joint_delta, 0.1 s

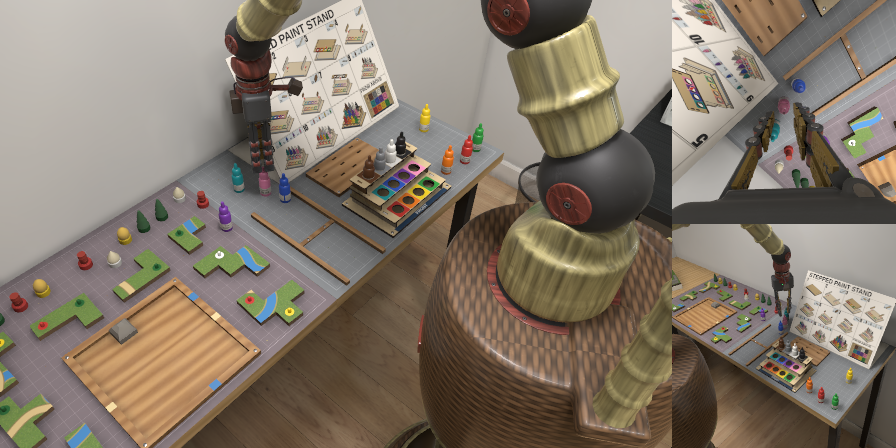R joints 33 35 33 73 0 39 -57, 581 -351 905, 1 0 -100, -41 91 0, 31. Torso joints 317. Base. Camera 229 581 1722, 14 -68 -72, -98 -20 0

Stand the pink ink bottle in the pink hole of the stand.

R501515504493500488499500 B500500500
